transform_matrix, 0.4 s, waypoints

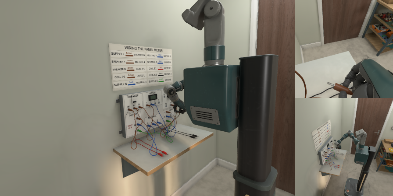R 465 -303 174, 39 -16 -91, -68 -72 -17, 1, tips 19 35 106, 18 57 108, 6 45 63, -11 43 56, -22 42 51. Base. Camera -235 580 474, 76 -63 -15, -64 -76 -6
matrix: 0.623 -0.676 0.394 0.465 -0.678 -0.718 -0.159 -0.303 0.390 -0.168 -0.905 0.174; gripper: 0.001; thumb: 0.019 0.035 0.106; index: 0.018 0.057 0.108; middle: 0.006 0.045 0.063; ring: -0.011 0.043 0.056; little: -0.022 0.042 0.051
base: 0.000 0.000 0.000

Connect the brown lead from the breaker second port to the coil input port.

matrix: 0.823 -0.332 0.461 0.518 -0.314 -0.942 -0.117 -0.319 0.473 -0.049 -0.880 0.186; gripper: 0.000; thumb: 0.022 0.054 0.095; index: 0.023 0.039 0.095; little: -0.022 0.041 0.051
